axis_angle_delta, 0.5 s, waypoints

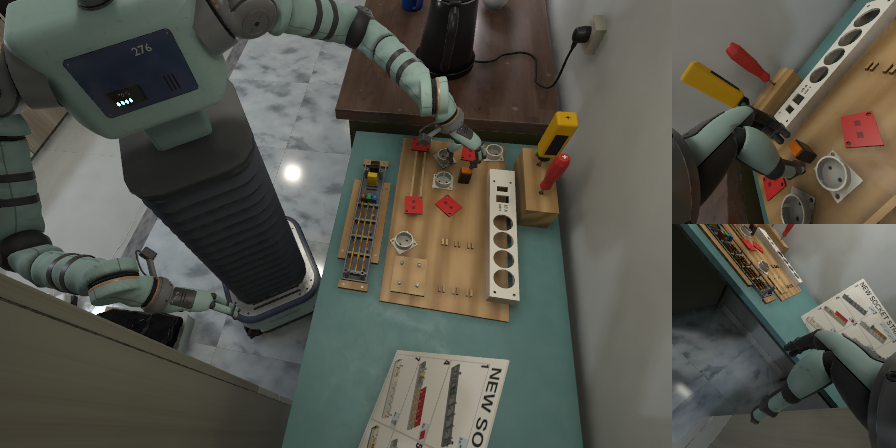R 439 -49 109, 0 0 -100, 47 88 0, 81, tips 13 -10 103, 18 89 104, 3 90 105. L 317 614 86, 0 0 -100, -64 -77 0, 38, tips 13 -14 105, 17 -65 105, 3 -65 105. Base. Camera 769 163 819, -50 12 -86, 38 92 -9

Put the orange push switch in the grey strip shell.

right position: 0.0 0.0 0.0; rotation: 0.96 0.25 0.16 0.1; thumb: 0.0 0.0 0.0
left position: 0.7 1.5 -1.1; rotation: 0.07 0.01 1.00 6.6; gripper: 3.8; thumb: 0.0 0.0 0.0; index: 0.0 0.0 0.0; middle: 0.0 0.0 0.0
base: 0.0 0.0 0.0
